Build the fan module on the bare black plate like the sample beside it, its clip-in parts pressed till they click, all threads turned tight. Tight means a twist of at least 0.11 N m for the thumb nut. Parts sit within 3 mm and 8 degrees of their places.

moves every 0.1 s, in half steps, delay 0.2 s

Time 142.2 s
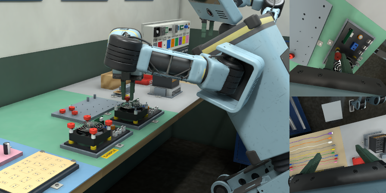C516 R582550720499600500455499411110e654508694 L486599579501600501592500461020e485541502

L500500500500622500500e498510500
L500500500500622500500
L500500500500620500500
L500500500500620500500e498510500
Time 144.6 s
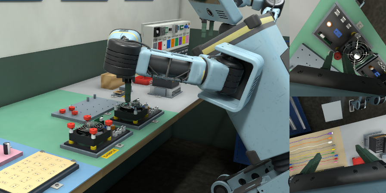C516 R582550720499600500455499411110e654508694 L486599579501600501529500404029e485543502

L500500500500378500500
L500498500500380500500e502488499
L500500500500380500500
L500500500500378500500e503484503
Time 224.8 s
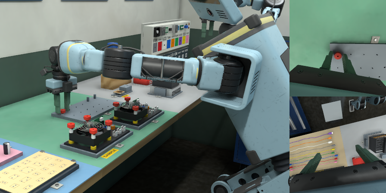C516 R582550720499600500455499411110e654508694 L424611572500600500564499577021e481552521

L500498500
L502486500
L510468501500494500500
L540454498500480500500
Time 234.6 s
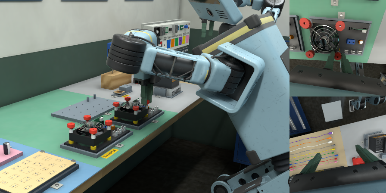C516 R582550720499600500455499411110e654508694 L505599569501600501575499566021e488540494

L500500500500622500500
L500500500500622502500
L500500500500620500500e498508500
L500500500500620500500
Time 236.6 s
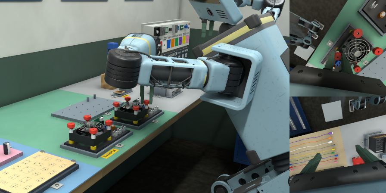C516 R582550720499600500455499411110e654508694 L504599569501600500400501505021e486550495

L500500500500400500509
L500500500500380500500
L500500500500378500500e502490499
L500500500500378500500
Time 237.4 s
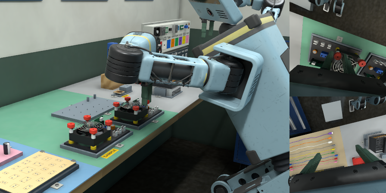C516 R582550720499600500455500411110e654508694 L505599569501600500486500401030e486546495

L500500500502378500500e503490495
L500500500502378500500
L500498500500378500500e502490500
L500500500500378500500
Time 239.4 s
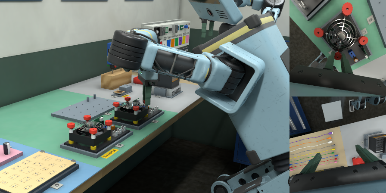C516 R582550720499600500455499411110e654508694 L505599569501600500496500600020e488538495

L500500500500622500500
L500500500500622500500e498510500
L500500500500622500500
L500500500500622500500
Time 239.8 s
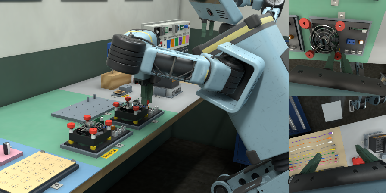C516 R582550720499600500455499411110e654508694 L505599569500600500576499565020e488540495

L500500500500620500500e498510500
L500500500500620500500
L500500500500622500500
L500500500500622500500e499506498
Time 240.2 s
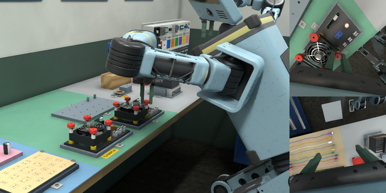C516 R582550720499600500455499411110e654508694 L505599569500600500598500482020e487542495

L500500500500622500500
L500500500500622500500
L500500500500620500500e498510500
L500500500500620500500
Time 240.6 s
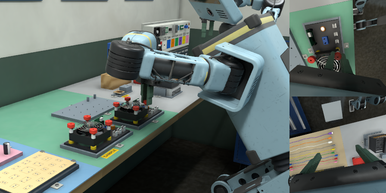C516 R582550720499600500455499411110e654508694 L505599569501600501547500412020e487545495

L500500500500622500500
L500500500500622500500e498510500
L500500500500622500500
L500498500500620500500e500502500
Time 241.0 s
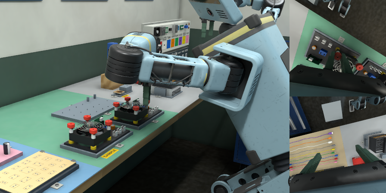C516 R582550720499600500455499411110e654508694 L505599569501600500460501408020e486547495

L500498500500622500500
L500498500500622500500
L502500500500614500500e498510501
L502500500500572500500
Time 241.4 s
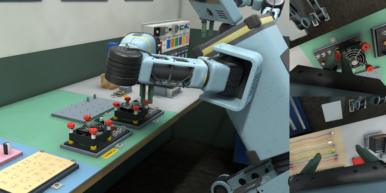C516 R582550720499600500455499411110e654508694 L504599569501600500404501473020e486549495

L500498502500526500500
hold
hold
L500500500500450500510
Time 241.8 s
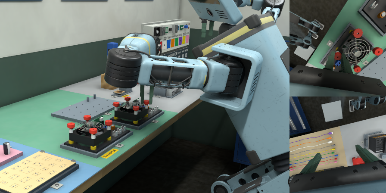C516 R582550720499600500455499411110e654508694 L504599569501600500400501505020e486549495

L500500500500400500509e500492498
L500500500500380500500
L500500500500380500500e503488497
L500500498500380500500
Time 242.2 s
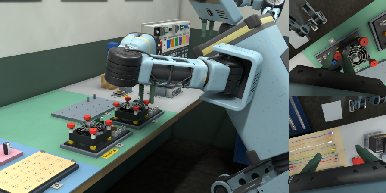C516 R582550720499600500455499411110e654508694 L504599569501600500414501450029e486548495

L500498500500378500500e502488499
L500500500500378500500
L500500500500378500500e502490500
L500500500500380500500
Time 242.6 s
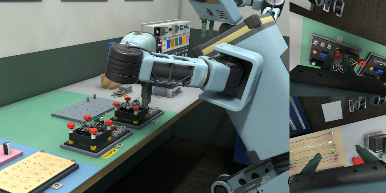C516 R582550720499600500455499411110e654508694 L504599569500600500485500401029e486546495

L500500500500378500500e503484497
L500500500500378500500
L500500500500380500500
L500500500500380500500e502488499
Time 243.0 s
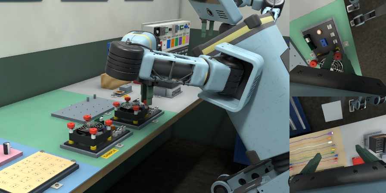C516 R582550720499600500455499411110e654508694 L504599569500600500568500427029e487543495

L500500500500378500500
L500500500500378500500
L500500500500378500500e502490499
L500500500500378502500
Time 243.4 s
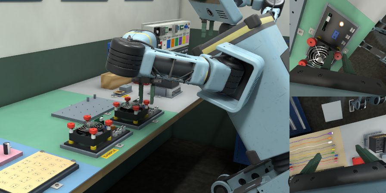C516 R582550720499600500455499411110e654508694 L505599569501600500600499507029e487542495

L500500500500380502500
L500500500500380500500e502488499
L500500500502380500500
L500500500500378500500e504484501
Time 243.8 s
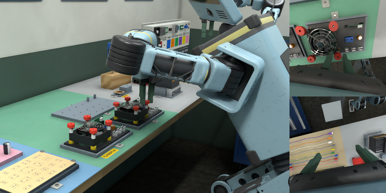C516 R582550720499600500455499411110e654508694 L505599569500600500557500582029e488539495

L500500498500378500500
L500498500500378500500
L500500500500396500486e504486501
L500500500500478500500
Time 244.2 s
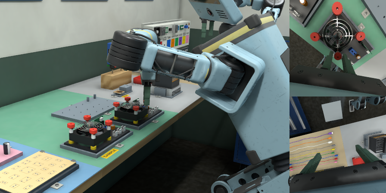C516 R582550720499600500455499411110e654508694 L505599569500600500471500596029e488537495

L500500500500568500500
L500500500500612500500
L500500500500622500500e498510501
L502500500500622500500
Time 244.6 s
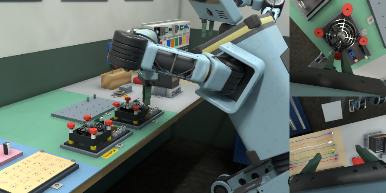C516 R582550720499600500455499411110e654508694 L504599569500600500496500600021e488538495

L502500500500622500500
L500500498500622500500e499510498
L500500498500620500500
L500500498500620500500
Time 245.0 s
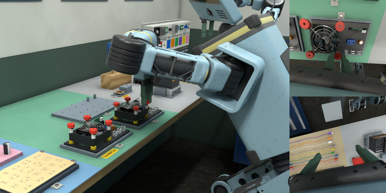C516 R582550720499600500455499411110e654508694 L504599570500600501576499565021e488540494

L500500500500622500500e498508500
L500500500500622500500
L500500500500622502500
L500500500500620502500e497512503
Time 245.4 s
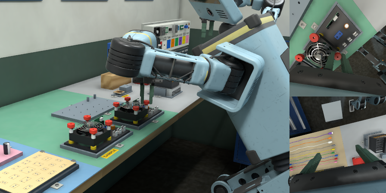C516 R582550720499600500455499411110e654508694 L505599570501600501598499481021e487542494

L500500500500620500500
L500500500500622500500e500504502
L500500500500622500500
L500500500500622500500
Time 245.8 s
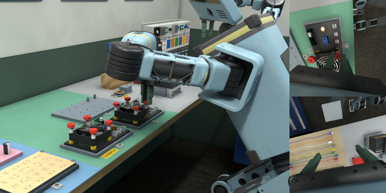C516 R582550720499600500455499411110e654508694 L505599569501600501547500412021e487545495

L500500500500622500500e498510500
L500500500500622500500
L500500502500620500500e498506500
L500500502500620500500
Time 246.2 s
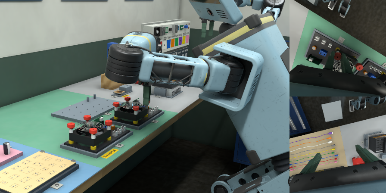C516 R582550720499600500455499411110e654508694 L505599569501600500460501408021e486547495

L500500502500622500500
L500500500500622500500e498506501
L500500500500612500500
L500500500500572500500
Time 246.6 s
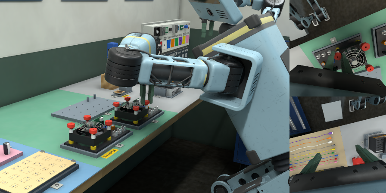C516 R582550720499600500455499411110e654508694 L505599569501600500404501473021e486549495

hold
hold
L502500500500500500500
hold
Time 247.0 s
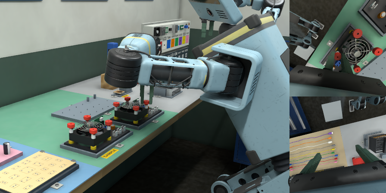C516 R582550720499600500455499411110e654508694 L504599569501600500400501505021e486549495

hold
L500500500500452500510
L500500500500402500509e500492498
L500500500500380500500
L500498500500380500500e503486497
L500500500500380500500
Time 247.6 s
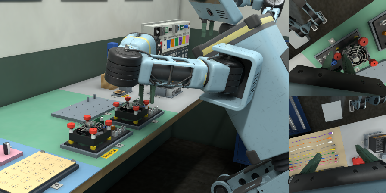C516 R582550720499600500455499411110e654508694 L504599569501600500413501450030e486548495

L500500500500380500500
L500500500500380500500e502488499
L500500500500380500500
L500500500500380500500
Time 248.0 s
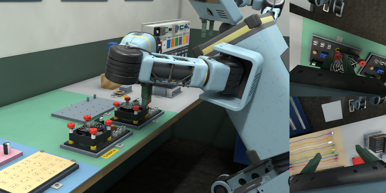C516 R582550720499600500455499411110e654508694 L504599569501600500484500401030e486546495

L500500500500380500500e502486499
L500500500500380500500
L500500500500380500500
L500500500502380500500e503492497
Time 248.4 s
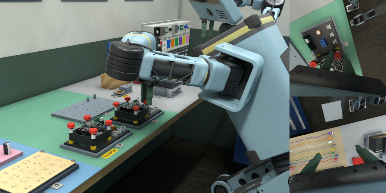C516 R582550720499600500455500411110e654508694 L505599569501600500566500425030e487544495

L500500500502380500500
L500500500500380500500e502488499
L500500500500380500500
L500498500500380500500e504484501
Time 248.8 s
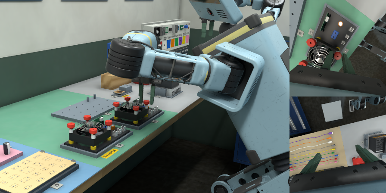C516 R582550720499600500455499411110e654508694 L505599569501600501600499504030e487542494

L500500500500380500500
L500500500500380500500
L500500500500380500500e502490500
L500500500500380500500
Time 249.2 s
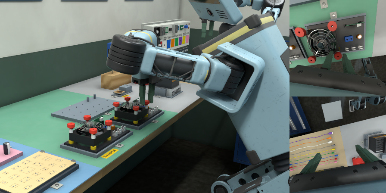C516 R582550720499600500455499411110e654508694 L505599569500600501560499580030e488540495

L500500500500380500500e503486503
L500500500500380500500
L500500500500380500500e504484501
L500500500500380500500
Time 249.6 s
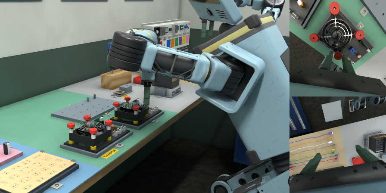C516 R582550720499600500455499411110e654508694 L505599569500600500476500597030e488537495

L500500500500396500486
L500500500500478500500
L500500500500568500500e500504502
L500500500500612500500
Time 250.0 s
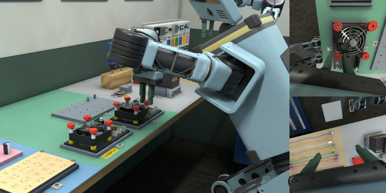C516 R582550720499600500455499411110e654508694 L505599569500600500425500566021e489536495

L500500500500622500500
L500500500500622500500e498510501
L500500500500622500500
L500498498500622500500
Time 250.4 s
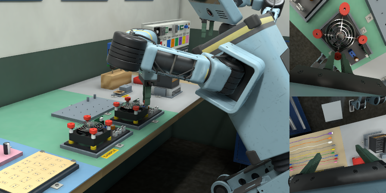C516 R582550720499600500455499411110e654508694 L505599570500600500502500600020e488538495

L500498498500620500500e499510498
L502500500500620500500
L502500500500622500500e498508500
L500498500500622500500
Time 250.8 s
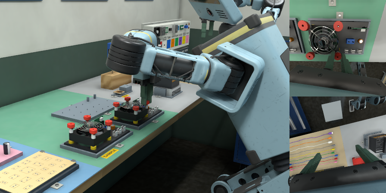C516 R582550720499600500455499411110e654508694 L504599569500600501579499562020e488540495

L500498500500620500500
L500498500500620500500e498508500
L500500500500622500500
L500500500500622500500e499506504
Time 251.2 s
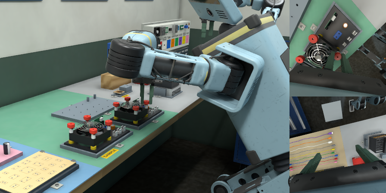C516 R582550720499600500455499411110e654508694 L505599569501600501597500477020e487543494

L500500500500622500500
L500498500500622500500
L500498500500622500500e499506504
L500500500500620500500
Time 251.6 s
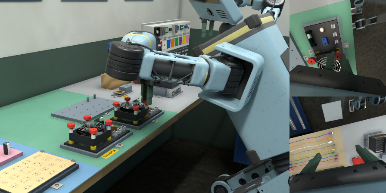C516 R582550720499600500455499411110e654508694 L505599569501600501543500410020e487545495

L500500500500620500500
L500500500500622500500e498508500
L500500502500614500500
L502498500500572500500
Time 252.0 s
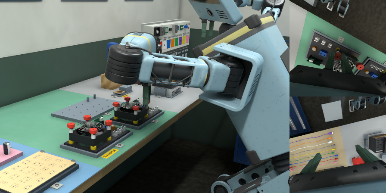C516 R582550720499600500455499411110e654508694 L504599569501600501456501410020e486547495

L502498500500528500500
hold
hold
L500498502500552500500
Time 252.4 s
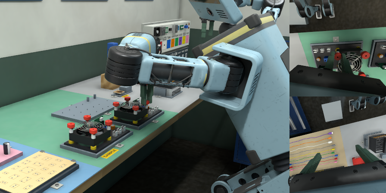C516 R582550720499600500455499411110e654508694 L505599569501600500431501428021e486548495

L500498502500592500500e498504501
L502500500500570500500
L502500500502528500500
hold
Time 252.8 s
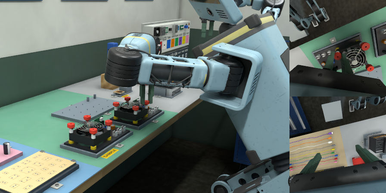C516 R582550720499600500455499411110e654508694 L504599569501600500407501463021e486548495

L500500500500500500500
L500500500500508500500
L500500500500550500500
L500500500500586500500e500502502
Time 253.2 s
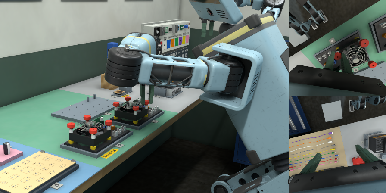C516 R582550720499600500455499411110e654508694 L505599569500600500405501468020e486549495

L500500500500566500500
L502500500500528500500
hold
hold
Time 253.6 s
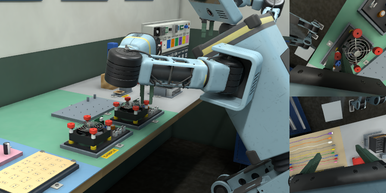C516 R582550720499600500455499411110e654508694 L504599569500600500400500509020e486549495

L502500500500502500511
hold
hold
hold
